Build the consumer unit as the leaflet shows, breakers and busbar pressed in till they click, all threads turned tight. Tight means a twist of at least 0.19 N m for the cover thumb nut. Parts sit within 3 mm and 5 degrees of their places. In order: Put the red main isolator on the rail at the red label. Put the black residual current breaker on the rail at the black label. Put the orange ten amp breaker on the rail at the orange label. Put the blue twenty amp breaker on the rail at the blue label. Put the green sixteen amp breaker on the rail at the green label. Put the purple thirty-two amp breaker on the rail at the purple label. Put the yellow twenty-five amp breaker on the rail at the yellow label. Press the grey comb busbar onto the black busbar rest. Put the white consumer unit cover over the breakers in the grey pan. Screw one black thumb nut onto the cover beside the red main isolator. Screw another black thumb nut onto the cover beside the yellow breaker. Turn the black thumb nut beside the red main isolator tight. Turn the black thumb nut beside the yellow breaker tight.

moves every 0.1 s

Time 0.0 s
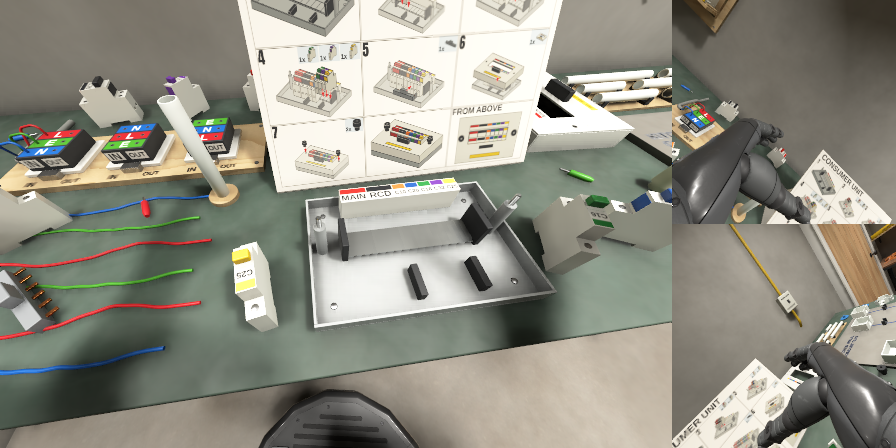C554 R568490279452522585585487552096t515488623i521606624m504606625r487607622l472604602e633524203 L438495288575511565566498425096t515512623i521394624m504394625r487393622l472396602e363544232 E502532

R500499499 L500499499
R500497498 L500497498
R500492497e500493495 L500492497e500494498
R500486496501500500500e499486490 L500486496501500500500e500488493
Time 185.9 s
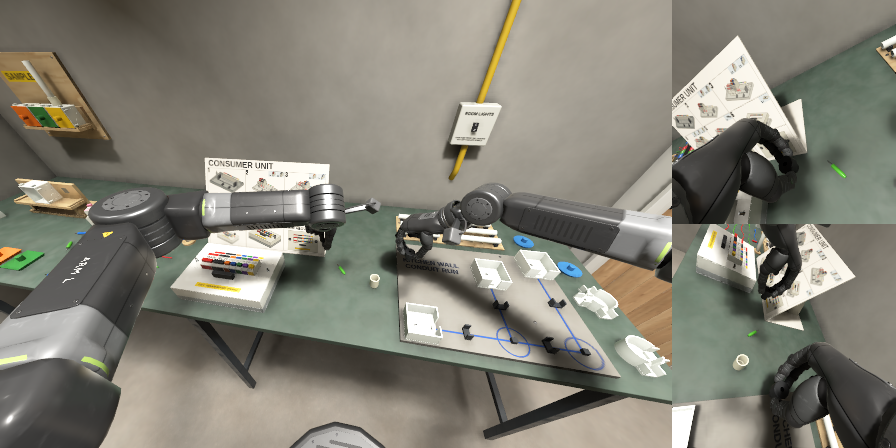C540 R546608348499600500425499566018t515528624i524561625m506561625r490543556l478542551e612544274 L491608357499600500522501403019t515469624i523436625m506436625r490457556l478458551e417557316 E510539

B493545500
B491552500
B490557499
B490562499
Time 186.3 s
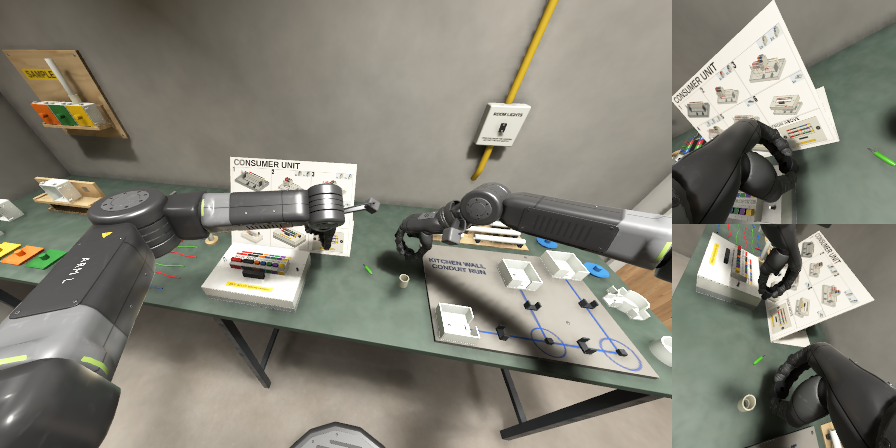C540 R547608348500600500425500566018t515528624i524561625m506561625r490543556l478542551e611544274 L491608357500600500522500403019t515469624i523436625m506436625r490457556l478458551e416557316 E510539

B489565499
B489568500
B489568500
B489568500
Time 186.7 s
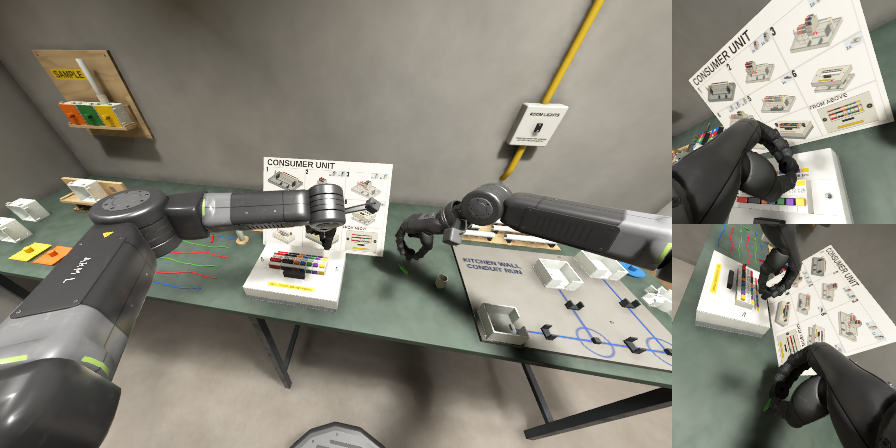C540 R547608348500600500425500566018t515528624i524561625m506561625r490543556l478542551e611545274 L492608357500600500522500403019t515469624i523436625m506436625r490457556l478458551e416557316 E510539

B489565499
Ri498492497m501496499 B490562499
B490558500
B491552500
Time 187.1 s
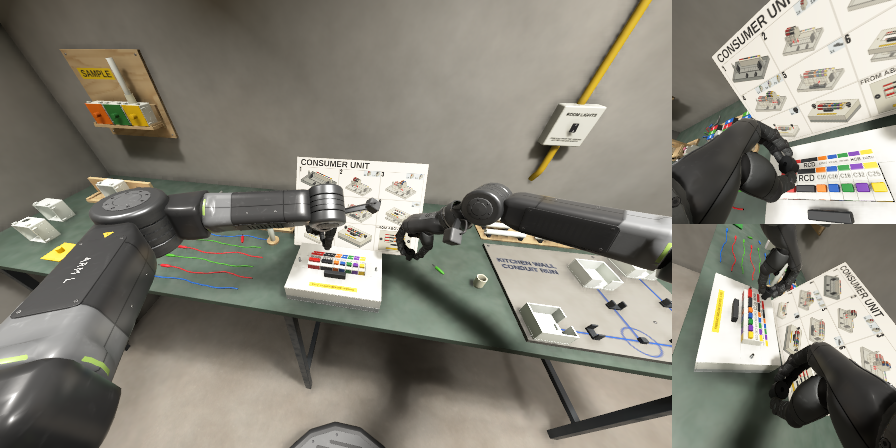C540 R547608348500600500425500566018t515528624i523561625m507561625r490543556l478542551e615545274 L492608357500600500522500403019t515469624i523436625m506436625r490457556l478458551e420557316 E510539

B493544500
B494536500
B495528500
B497519500
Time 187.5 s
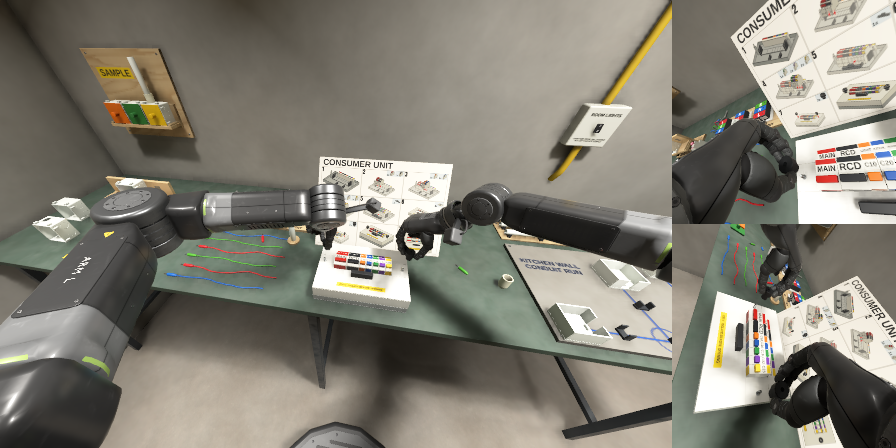C540 R548608348500600500425500566018t515528624i523561625m507561625r490543556l478542551e615545274 L493608357500600500522500403019t515469624i523436625m506436625r490457556l478458551e420557316 E510539

Lt501489497 B499509500
hold
hold
hold
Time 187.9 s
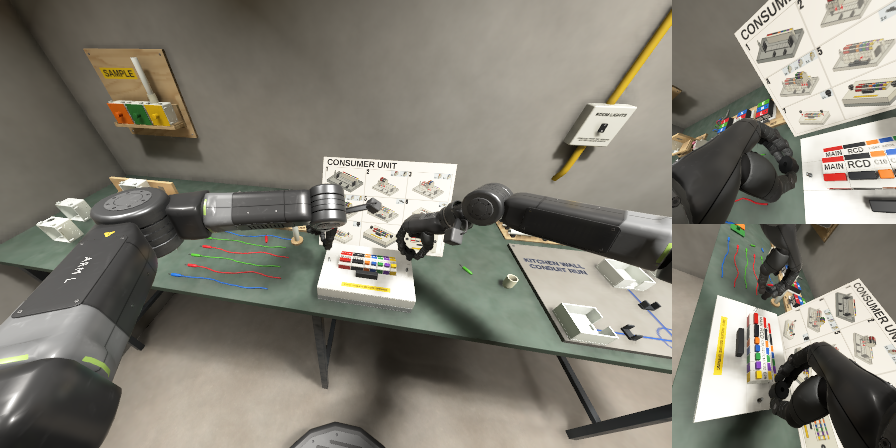C540 R548608348500600500425500566018t515528624i523561625m507561625r490543556l478542551e615545274 L492608357500600500522500403019t515469624i523436625m506436625r490457556l478458551e420557316 E510539

hold
hold
hold
hold
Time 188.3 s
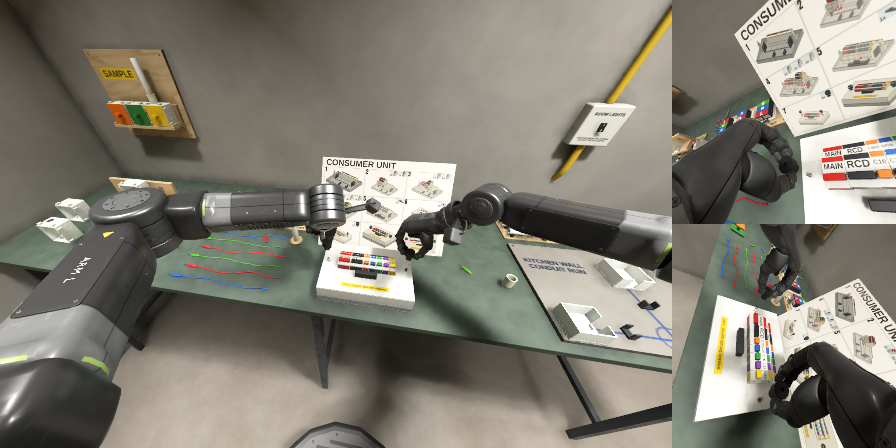C540 R547608348500600500425500566018t515528624i523561625m507561625r490543556l478542551e615545274 L492608357500600500522500403019t515469624i523436625m506436625r490457556l478458551e420557316 E510539

hold
R501507498 L501506498
R501515497 L502514496
R502519497 L502518495
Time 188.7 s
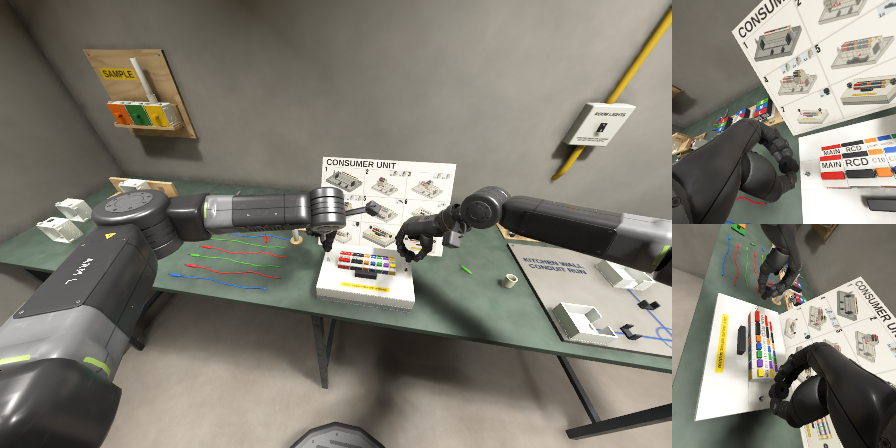C540 R547610348500600500425500566018t515528624i523561625m507561625r490543556l478542551e615546274 L492610357500600500522500403019t515469624i523436625m506436625r490457556l478458551e420558316 E510539

R502516497 L502515496
R501509498
L500503499
L499499499
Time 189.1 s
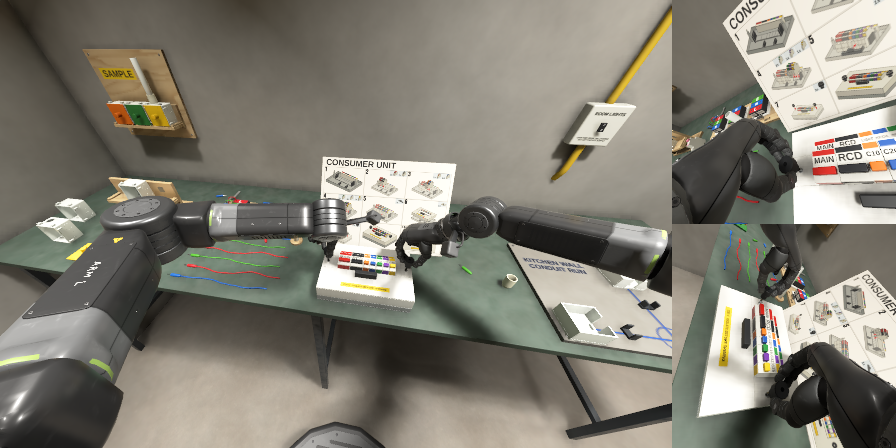C540 R548615347500600500425500566018t515528624i523561625m507561625r490543556l478542551e615548274 L493615356500600500522500403019t515469624i523436625m506436625r490457556l478458551e421561316 E510539

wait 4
R499499499
hold
hold
R499500499t501511497i499493498m499495498 L499500499
R499502499500500499500 L499502500
